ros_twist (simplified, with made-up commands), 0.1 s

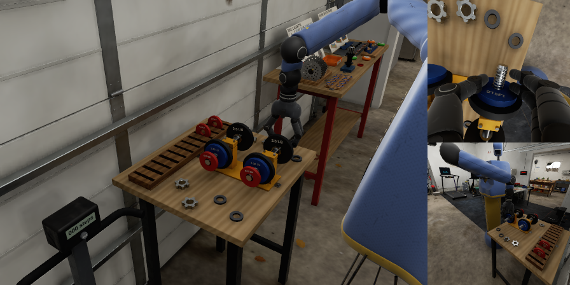R 601 -261 119, 0 0 -100, -94 -34 0, 43, tips 0 -33 177, 15 31 179, -15 34 178. Base. Camera -73 807 831, 61 -62 -50, -71 -70 1

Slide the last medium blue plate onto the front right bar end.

twist: {linear: {x: 0.093, y: -0.064, z: 0.112}, angular: {x: 0.00, y: 0.00, z: 0.00}}
gripper: {position: 0.029}
thumb: {thumb_x: 0.000, thumb_y: -0.030, thumb_z: 0.001}
index: {index_x: 0.000, index_y: 0.016, index_z: 0.001}
middle: {middle_x: 0.000, middle_y: 0.026, middle_z: 0.004}
cmd_vel: {linear: {x: 0.001, y: 0.001}, angular: {z: 0.01}}
